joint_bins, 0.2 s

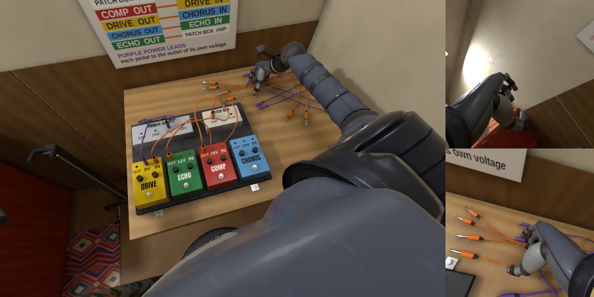R joints 11 51 -1 78 58 -59 26, 546 -501 20, 6 40 -91, 87 -46 -14, 49, tips 15 3 125, 15 91 125, 6 43 75, -10 40 66, -21 39 59. L joints -5 42 1 139 -10 -41 49, 522 286 297, 86 0 -51, -51 0 -86, 33, tips 16 -14 110, 15 -80 110, 6 -43 74, -10 -40 66, -21 -39 60. Torso joints 726. Base. Head -35 60. Camera 104 -38 600, 40 -28 -87, -58 -82 0

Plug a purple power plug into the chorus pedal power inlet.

130 130 129 131 129 123 130 97 129 135 120 129 120 115 128 128 128 128 128 128 128 128 128 128 128 128 128 128 128 128 88 128 128 128 128 128 128 128 128 128 128 128 128 128 128 128 128 128 128 128 128 128
